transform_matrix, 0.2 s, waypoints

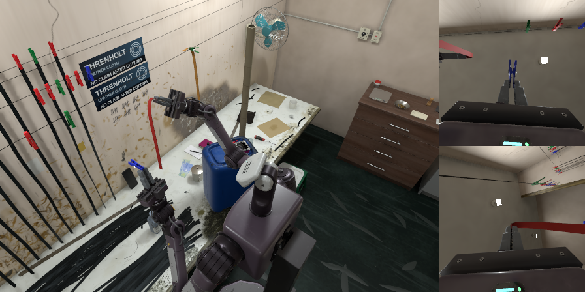R 553 -12 1094, 7 79 61, -15 61 -78, 2. L 436 190 946, 34 0 94, -17 98 6, 10. Base. Camera -182 538 1706, 45 -57 -69, -78 -63 1
right matrix: 0.986 -0.153 0.066 0.553 0.041 0.607 0.793 -0.012 -0.161 -0.780 0.605 1.094; gripper: 0.002
left matrix: 0.925 -0.167 0.342 0.436 0.179 0.984 -0.003 0.190 -0.335 0.065 0.940 0.946; gripper: 0.010
base: 0.000 0.000 0.000

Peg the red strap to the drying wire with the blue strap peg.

right matrix: 0.984 -0.163 0.074 0.564 0.043 0.616 0.787 -0.020 -0.173 -0.771 0.613 1.098; gripper: 0.000
left matrix: 0.928 -0.158 0.338 0.443 0.200 0.976 -0.093 0.148 -0.315 0.153 0.936 0.980; gripper: 0.007
